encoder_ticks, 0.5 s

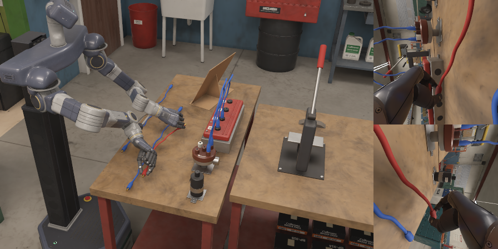R joints 22 93 -122 102 37 -97 72, 503 -224 68, 7 -76 -64, 100 6 3, 3, tips 16 35 124, 17 61 125, 7 45 62, -10 43 56, -22 42 51. L joints 36 41 -84 104 -16 -84 10, 543 157 68, 41 65 -64, -87 48 -6, 4, tips 15 -33 124, 16 -59 125, 7 -45 63, -10 -42 56, -22 -42 51. Torso joints 584. Base. Camera 1040 -1425 1137, -24 81 -54, 96 29 1
2299,3103,655,3212,2472,943,2867,3,16,35,124,17,61,125,7,45,62,-10,43,56,-22,42,51,2453,2516,1089,3233,1861,1094,2159,4,15,-33,124,16,-59,125,7,-45,63,-10,-42,56,-22,-42,51,584,0,0,2048

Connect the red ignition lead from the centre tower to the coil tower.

2444,3199,807,3306,2510,1020,2887,0,18,49,119,18,46,120,7,45,62,-11,44,56,-22,42,51,2450,2518,1222,3324,1925,1123,2236,0,16,-48,119,18,-44,120,7,-45,63,-11,-42,56,-22,-42,51,585,0,0,2048
